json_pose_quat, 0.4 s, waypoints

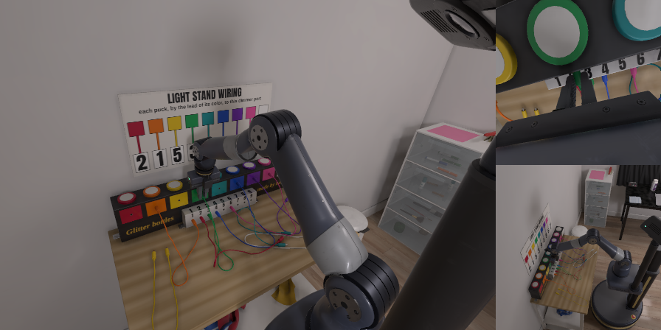R 674 84 122, 20 1 -98, 1 -100 0, 11. Base. Camera -83 386 712, 73 -49 -49, -53 -85 5
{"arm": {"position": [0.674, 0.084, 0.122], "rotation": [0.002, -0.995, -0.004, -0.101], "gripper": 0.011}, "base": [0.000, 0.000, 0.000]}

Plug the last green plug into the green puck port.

{"arm": {"position": [0.681, 0.085, 0.122], "rotation": [0.004, -0.994, -0.004, -0.109], "gripper": 0.001}}
